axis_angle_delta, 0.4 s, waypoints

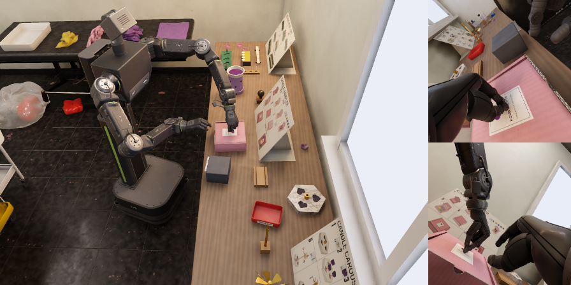R 515 2 128, 73 34 -59, 57 15 80, 9, tips 13 24 105, 12 55 106, 5 36 62, -8 34 55, -18 33 50. L 611 73 75, 0 0 -100, -56 83 0, 0, tips 8 -41 102, 17 -38 104, 5 -37 57, -9 -35 50, -18 -34 46. Base. Camera 1105 -1176 1316, -31 64 -70, 92 39 -4

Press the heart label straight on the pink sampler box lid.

right position: 0.0 -0.1 0.0; gripper: 1.0; thumb: 0.0 0.0 0.0; index: 0.1 -0.1 0.0; middle: 0.0 0.0 0.0; ring: 0.0 0.0 0.0; little: 0.0 0.0 0.0
left position: -2.5 -1.0 0.2; rotation: -0.21 -0.13 0.97 0.1; thumb: 0.5 -0.4 0.0; index: 0.0 0.2 -0.1; middle: 0.0 0.0 -0.2; ring: 0.0 -0.1 -0.2; little: 0.0 -0.1 -0.2
base: 0.0 0.0 0.0
